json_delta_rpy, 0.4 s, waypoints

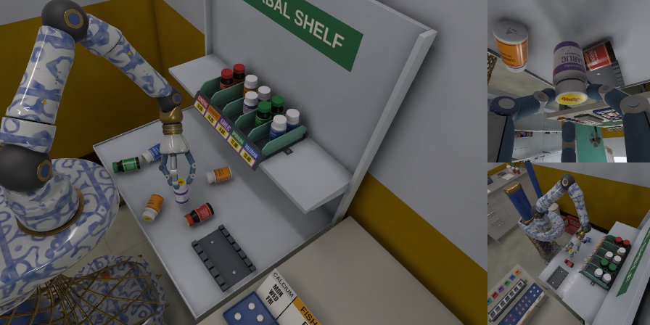R 395 -41 878, -28 -56 -78, 52 -77 37, 48, tips 0 -26 147, 30 16 148, -32 18 147. Base. Camera 142 -658 1728, 42 50 -76, 81 -59 5

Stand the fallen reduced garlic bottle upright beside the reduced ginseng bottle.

{"arm": {"position": {"x": 1.7, "y": 1.8, "z": -33.3}, "rotation": {"roll": 1.7, "pitch": -0.7, "yaw": -4.1}, "grip": 0.23, "thumb": {"thumb_x": 0.0, "thumb_y": 2.3, "thumb_z": -0.7}, "index": {"index_x": -2.8, "index_y": -2.7, "index_z": -0.7}, "middle": {"middle_x": 0.2, "middle_y": -0.1, "middle_z": 0.0}}, "base": {"forward": -0.2, "left": 0.1, "turn_left": 0.0}}
